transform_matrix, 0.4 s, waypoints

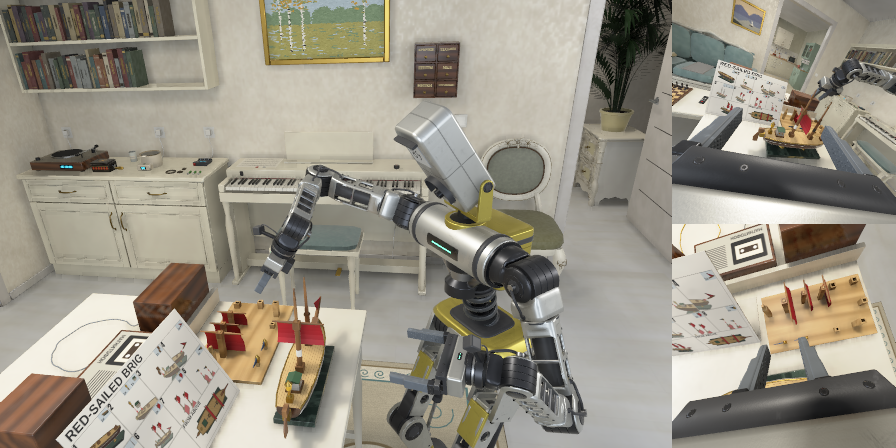R 505 -274 1046, 43 -31 -85, -60 -80 -1, 40. L 374 218 1103, 62 -78 -7, -77 -62 13, 110. Base. Camera 808 814 1725, -40 -81 -42, -89 46 -4
right matrix: 0.675 -0.599 0.430 0.505 -0.515 -0.800 -0.307 -0.274 0.528 -0.014 -0.849 1.046; gripper: 0.040
left matrix: 0.146 -0.774 0.617 0.374 0.026 -0.620 -0.784 0.218 0.989 0.131 -0.070 1.103; gripper: 0.110
base: 0.000 0.000 0.000

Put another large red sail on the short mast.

right matrix: 0.671 -0.599 0.436 0.584 -0.518 -0.800 -0.302 -0.344 0.530 -0.024 -0.848 0.943
left matrix: 0.146 -0.774 0.616 0.374 0.027 -0.620 -0.784 0.218 0.989 0.131 -0.070 1.103
